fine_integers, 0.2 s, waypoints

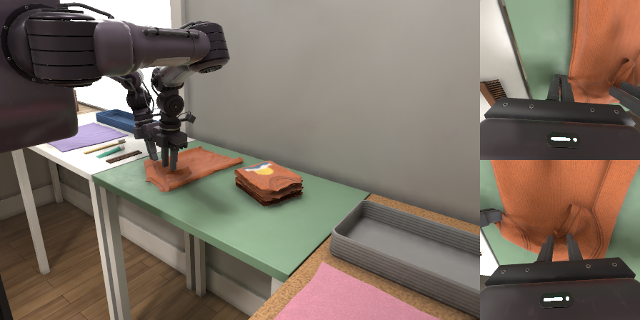R 480 53 36, -1 10 -100, 8 -99 -10, 24. L 521 186 16, -1 -30 -95, -14 -94 30, 3. Base. Camera -192 -777 482, 72 58 -38, 63 -78 2
47997,5264,3630,-30408,-1251,28,2447,52079,18648,1568,28262,-2075,185,292,0,0,0

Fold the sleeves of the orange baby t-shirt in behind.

48078,5137,5748,-30393,-1247,-87,3047,52081,18645,1541,28252,-2074,186,148,-2,-6,1
